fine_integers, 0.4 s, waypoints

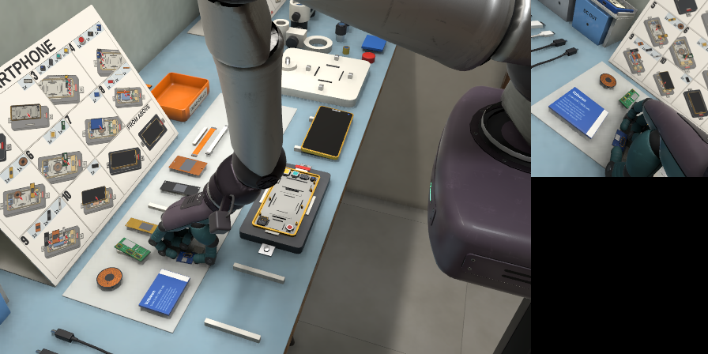R 496 76 -4, -1 12 -99, 99 12 1, 15, tips 17 25 106, 17 68 108, 6 44 74, -10 40 66, -22 39 60. Camera 189 556 674, 25 -71 -66, -94 -34 1
49644,7612,-443,-20216,-22856,-1318,1536,1749,2542,10623,1743,6800,10783,637,4357,7403,-987,4046,6572,-2151,3872,5953

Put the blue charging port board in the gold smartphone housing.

49594,7536,-408,-20218,-22860,-1317,855,1751,2863,10629,1743,6302,10786,635,4358,7413,-993,4046,6533,-2128,3866,5948
